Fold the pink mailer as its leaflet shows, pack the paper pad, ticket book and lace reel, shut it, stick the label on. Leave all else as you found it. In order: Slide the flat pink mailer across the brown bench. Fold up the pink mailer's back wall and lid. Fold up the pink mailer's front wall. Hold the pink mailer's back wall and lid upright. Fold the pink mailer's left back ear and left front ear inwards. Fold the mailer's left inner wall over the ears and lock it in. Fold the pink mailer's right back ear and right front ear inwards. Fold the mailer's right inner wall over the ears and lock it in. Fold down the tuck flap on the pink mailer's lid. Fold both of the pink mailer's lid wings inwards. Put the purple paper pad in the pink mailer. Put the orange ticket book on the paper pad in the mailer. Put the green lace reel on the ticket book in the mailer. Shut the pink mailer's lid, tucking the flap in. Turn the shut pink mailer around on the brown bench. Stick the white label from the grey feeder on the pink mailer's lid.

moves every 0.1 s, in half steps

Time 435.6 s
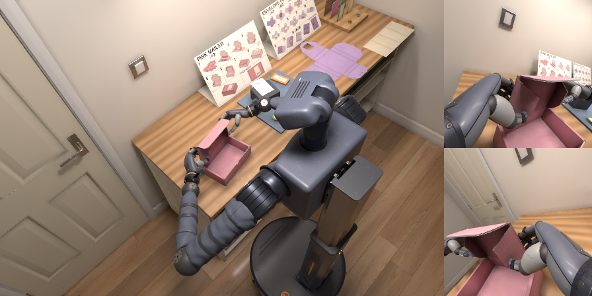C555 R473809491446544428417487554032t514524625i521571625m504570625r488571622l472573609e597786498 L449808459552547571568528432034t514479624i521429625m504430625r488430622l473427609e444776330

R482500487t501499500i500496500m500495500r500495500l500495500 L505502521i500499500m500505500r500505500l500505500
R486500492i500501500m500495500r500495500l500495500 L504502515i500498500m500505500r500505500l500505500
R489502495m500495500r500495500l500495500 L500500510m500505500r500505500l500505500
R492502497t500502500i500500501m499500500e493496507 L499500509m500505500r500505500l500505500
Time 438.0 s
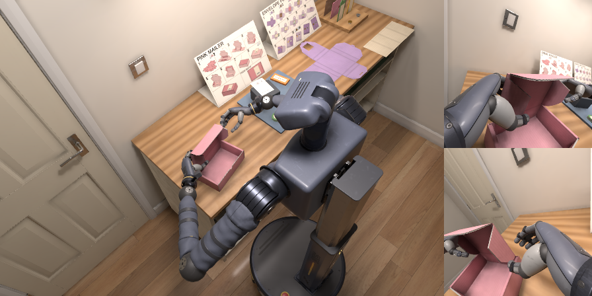C555 R478809496446544428417487554040t515519624i521574625m504574625r487575622l472577609e600785498 L445808452552547571568527432048t515487624i521421625m504427625r487426622l472423610e450780325

R542500549 L466498447t499500500i499497500
R541500550 L463500448t500488499i500502500m500502500r500503500l500504500
R529498535 L475498463t502480498i500507500m500504500
R512500514 Lt502475496i500512499m500507499
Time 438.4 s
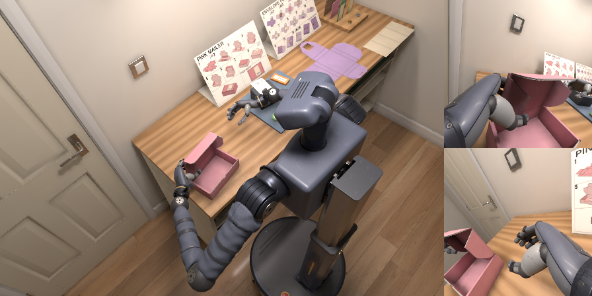C555 R486809506446544428417487554040t515519624i521574625m504574625r487575622l472577609e605784498 L439808442552547571568527432043t515481624i521421625m504426625r487427622l473426610e456781318

R500500503 L498500499i500511499m500507498
Rt500500501 L499500502t499487498i500507499m500505499r500503500l500502500
Lt498495500m500503500r500505500l500504500
Ri500501500 Lt498501501i500501500r500505500l500505500
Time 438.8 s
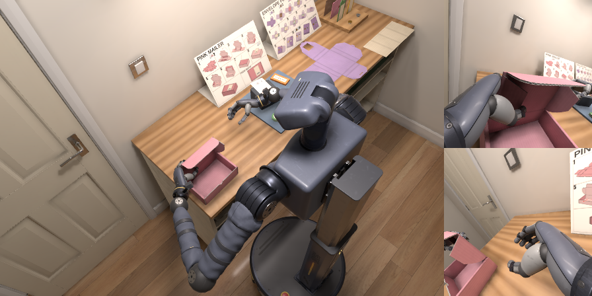C555 R486809506446544428417487554040t515519625i521574625m504574625r487575622l472577609e605784498 L438808442552547571568527432022t516468623i521430625m504432624r488431622l473429610e457781318

Lt498502500r500504500l500504500
R500498497 Lt499502500r500503500l500503500
Lt499502500i500500501
Li500499500
